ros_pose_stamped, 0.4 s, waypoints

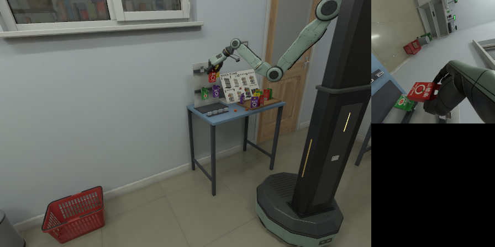R 544 487 354, 60 11 -79, -19 98 0, 34, tips 19 21 149, 19 92 150, 8 54 76, -13 51 67. Base. Camera -875 985 622, 89 -16 -43, -21 -98 -8
pose: {position: {x: 0.5436, y: 0.4875, z: 0.3539}, orientation: {x: -0.092, y: 0.942, z: 0.029, w: 0.322}}
gripper: {position: 0.0336}
thumb: {thumb_x: 0.0193, thumb_y: 0.0207, thumb_z: 0.1487}
index: {index_x: 0.0195, index_y: 0.0924, index_z: 0.1502}
middle: {middle_x: 0.0083, middle_y: 0.0544, middle_z: 0.0759}
ring: {ring_x: -0.0134, ring_y: 0.0515, ring_z: 0.0672}
base: {forward: 0.0000, left: 0.0000, turn_left: 0.000}

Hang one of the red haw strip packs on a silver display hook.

pose: {position: {x: 0.6149, y: 0.5038, z: 0.3584}, orientation: {x: -0.110, y: 0.941, z: 0.039, w: 0.318}}
gripper: {position: 0.0184}
thumb: {thumb_x: 0.0196, thumb_y: 0.0314, thumb_z: 0.1476}
index: {index_x: 0.0206, index_y: 0.0816, index_z: 0.1490}
middle: {middle_x: 0.0083, middle_y: 0.0545, middle_z: 0.0759}
ring: {ring_x: -0.0133, ring_y: 0.0510, ring_z: 0.0671}
